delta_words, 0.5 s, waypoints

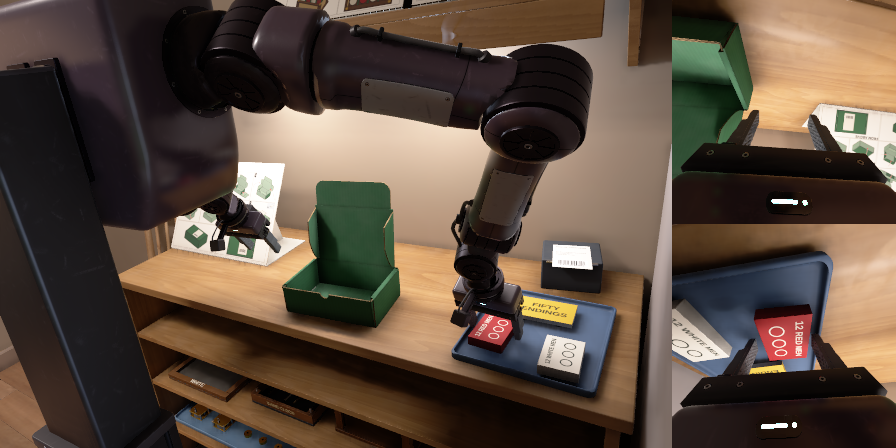R 246 538 779, 25 91 34, -79 -1 61, 78. L -229 430 1047, 26 82 51, -89 0 47, 70. Base. Camera 1368, -4 35 94, 99 12 0

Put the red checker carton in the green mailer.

R left 1 down 4 away 1 tipnear 1 close 38 L away 1 B500500501
